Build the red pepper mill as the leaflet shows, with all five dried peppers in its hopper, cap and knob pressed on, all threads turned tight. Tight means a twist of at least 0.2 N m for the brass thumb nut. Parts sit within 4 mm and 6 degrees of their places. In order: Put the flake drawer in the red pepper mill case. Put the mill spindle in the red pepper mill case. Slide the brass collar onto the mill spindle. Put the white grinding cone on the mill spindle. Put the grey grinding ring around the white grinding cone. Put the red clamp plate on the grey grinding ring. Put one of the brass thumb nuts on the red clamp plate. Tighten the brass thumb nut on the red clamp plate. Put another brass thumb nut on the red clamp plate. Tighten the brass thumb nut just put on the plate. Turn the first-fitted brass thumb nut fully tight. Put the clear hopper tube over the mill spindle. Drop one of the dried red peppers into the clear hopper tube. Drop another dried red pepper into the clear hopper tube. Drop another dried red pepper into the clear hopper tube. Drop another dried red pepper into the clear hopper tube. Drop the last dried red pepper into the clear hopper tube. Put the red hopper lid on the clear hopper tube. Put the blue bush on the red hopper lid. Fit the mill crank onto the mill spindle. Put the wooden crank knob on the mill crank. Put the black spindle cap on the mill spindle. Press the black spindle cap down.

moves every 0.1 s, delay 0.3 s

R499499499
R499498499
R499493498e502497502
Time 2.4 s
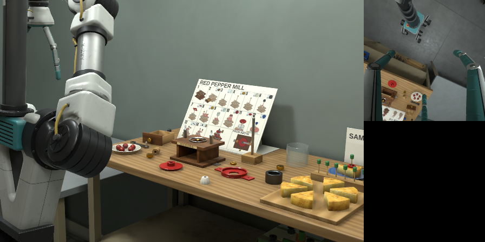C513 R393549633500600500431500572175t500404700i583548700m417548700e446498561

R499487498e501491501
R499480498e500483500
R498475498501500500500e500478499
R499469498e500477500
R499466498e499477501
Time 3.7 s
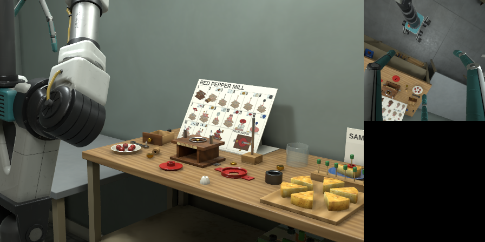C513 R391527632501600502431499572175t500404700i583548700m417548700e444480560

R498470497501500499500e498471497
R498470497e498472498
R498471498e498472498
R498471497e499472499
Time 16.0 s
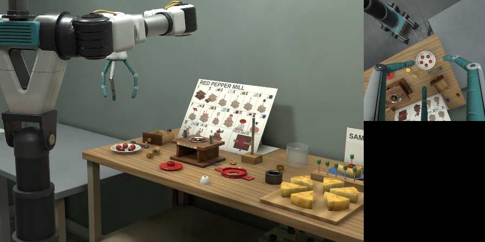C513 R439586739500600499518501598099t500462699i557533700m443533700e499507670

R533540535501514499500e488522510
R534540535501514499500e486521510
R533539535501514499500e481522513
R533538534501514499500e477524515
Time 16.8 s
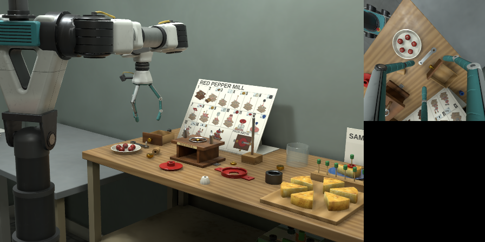C513 R462613763500600499549501587099t500462699i557533700m443533700e492522676

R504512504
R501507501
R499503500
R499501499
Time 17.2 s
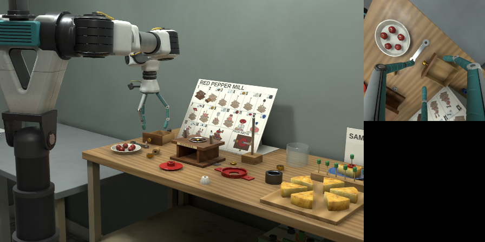C513 R468622769500600499556500583099t500462699i557533700m443533700e485529680

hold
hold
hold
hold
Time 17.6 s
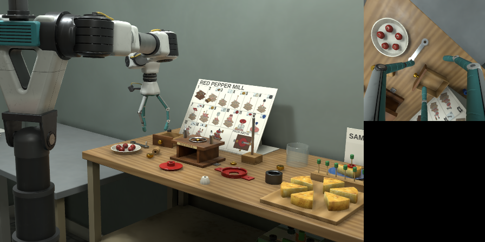C513 R468624769500600500556500583099t500462699i557533700m443533700e484530680

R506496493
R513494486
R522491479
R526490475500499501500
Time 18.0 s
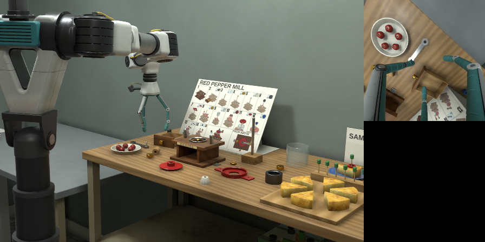C513 R469624769500600500556500583099t500462699i557533700m443533700e484530680

R524494478
R517500484
R509505491
R503506495
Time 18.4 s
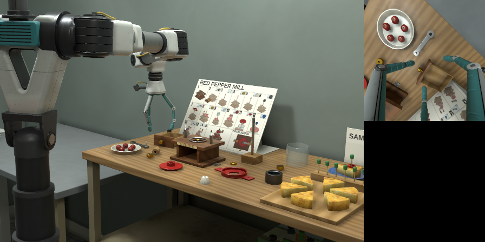C513 R476622763500600500556500583099t500462699i557533700m443533700e493529675

R500504498
R499502499
Re497499502
hold
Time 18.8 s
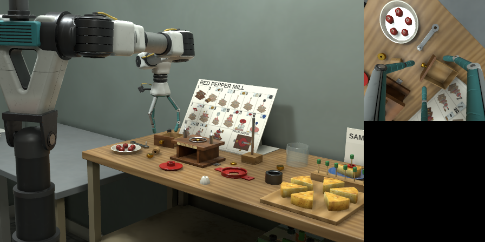C513 R480623760500600500555500583099t500462699i557533700m443533700e498529671

hold
hold
hold
R501505497
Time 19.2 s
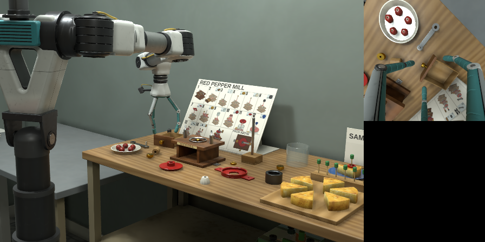C513 R480624760500600500555500583099t500462699i557533700m443533700e497529672

R503513496
R504522496
R502525497
R500525498
R499521499
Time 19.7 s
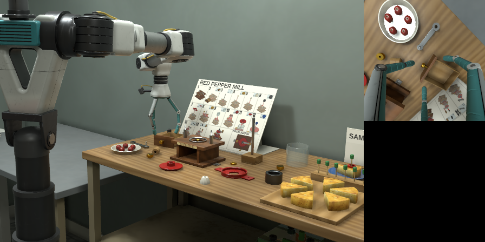C513 R480626760500600500555500583099t500462699i557533700m443533700e497530671

R499514498
hold
hold
hold
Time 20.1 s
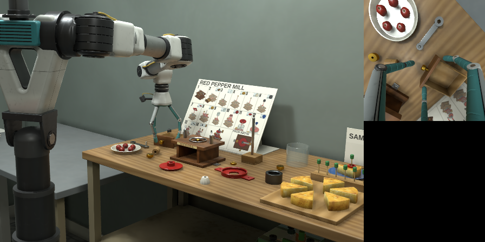C513 R481634759500600500555500583099t500462699i557533700m443533700e496534672

hold
Rt500508502i484491501m516491501
Rt500510500i484491500m516491500
Rt500511500i486492500m514492500
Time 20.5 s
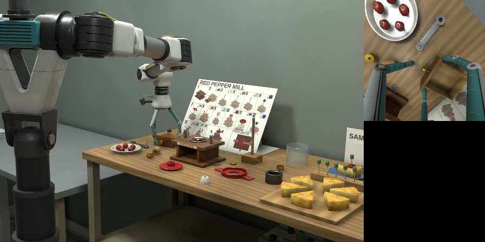C513 R481636759500600500555500583099t500462699i557533700m443533700e496536672

Rt500513499i486493499m514493499
Rt500511499i483494499m517494499
Rt500512499
Rt500512498i484497499m516497499
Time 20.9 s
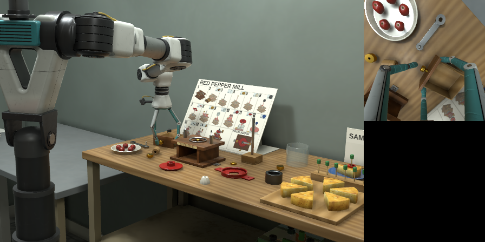C513 R481636759500600500555500583078t500474700i548525700m452525700e496536671

Rt500511498
Rt500511498
hold
hold
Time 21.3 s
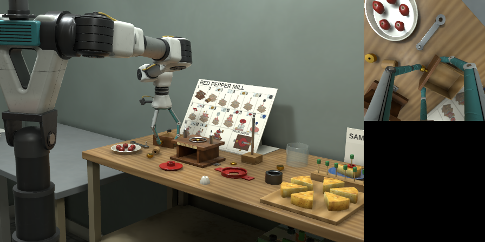C513 R481636759500600500555500583069t500485699i548525700m452525700e496536671

hold
R498486499
R497473496e507485499
R492459486499500500500e517476490
R487454472498501501500e526473482
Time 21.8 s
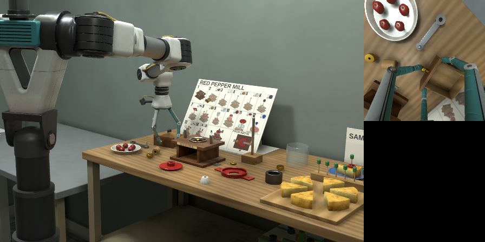C513 R481636759500600500555500583069t500488700i548527700m452527700e496536671

R481459458497502502500e531478476
R479467448496503503500e532482472
R479474442496504504500e532486469
R482477439496504504500e533487464
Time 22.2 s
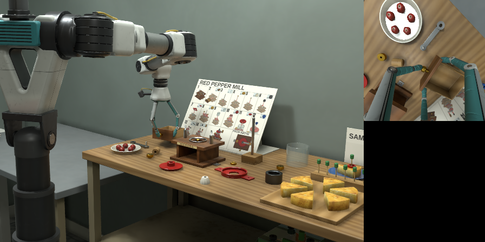C513 R479626755499600499555501583069t500488700i548527700m452527700e501529669

R486479436495504504500e531491463
R490479435495503504500e530490461
R496478435494503504500
R501479435494504504500
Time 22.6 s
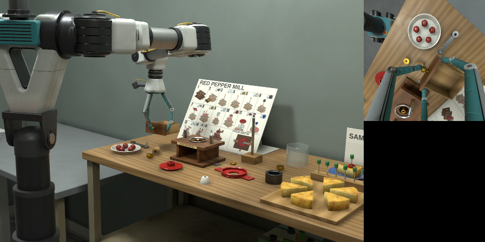C513 R473616738496600496559506581069t500488700i548527700m452527700e512523658

R507478436494504504500
R511479437495504504500
R517479438495503504500
R522483439495503503500e521495443
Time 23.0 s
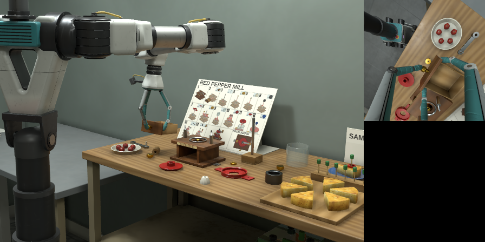C513 R471610716491599491561513578069t500488700i548527700m452527700e522520644

R525494442494503503500e518497444
R526509446495503503500
R521529458496503502500
R514544471497502501500
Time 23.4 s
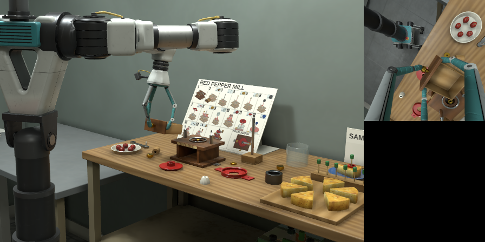C513 R476603695486598486564520574069t500488700i548527700m452527700e530518626

R507547485
R502541494
R499529498
R499518499
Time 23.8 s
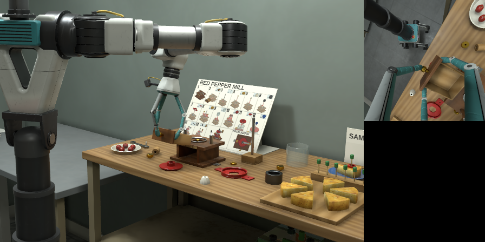C513 R483610679483597482566525571069t500488700i548527700m452527700e534520612

R498510499
R499505499
hold
hold
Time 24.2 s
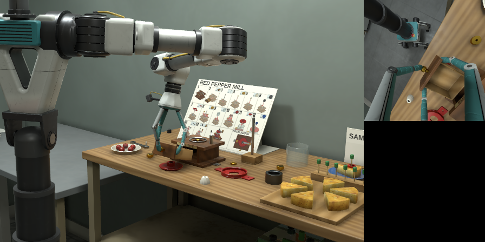C513 R484622678483597481566526571069t500488700i548527700m452527700e534524612

hold
R501499502500500501500
R504499505
R505501506502500500500
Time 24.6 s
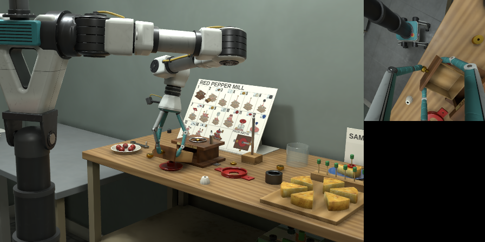C513 R484624678483597481566526571069t500488700i548527700m452527700e534525613

R504502505503500498500
R504504505505499497500
R506505507505500496500
R509506510505500496500e500500500
